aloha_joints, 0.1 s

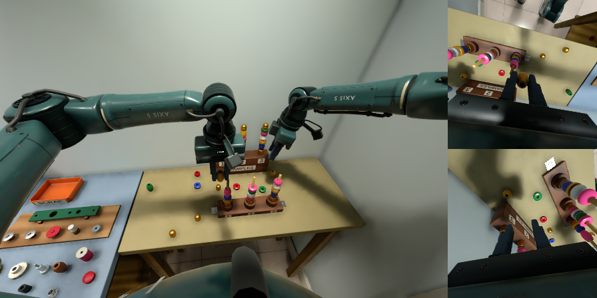R joints 106 21 -127 71 -53 58 134, 571 -113 929, 3 22 -98, -99 16 0, 36. L joints 90 25 -87 105 -90 93 -88, 411 50 975, 0 0 -100, -21 98 0, 22. Torso joints 392. Base. Camera 113 9 1328, 75 8 -65, 11 -99 0
[1.564, 0.435, -1.512, 1.832, -1.562, 1.628, -1.530, 0.20, 1.858, 0.360, -2.218, 1.233, -0.930, 1.019, 2.340, 0.33, 0.392, 0.000, 0.000, 0.000]

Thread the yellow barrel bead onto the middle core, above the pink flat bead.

[1.596, 0.271, -1.497, 1.666, -1.539, 1.650, -1.530, 0.15, 1.744, 0.352, -2.188, 1.080, -0.958, 1.034, 2.258, 0.33, 0.393, 0.000, 0.000, 0.000]
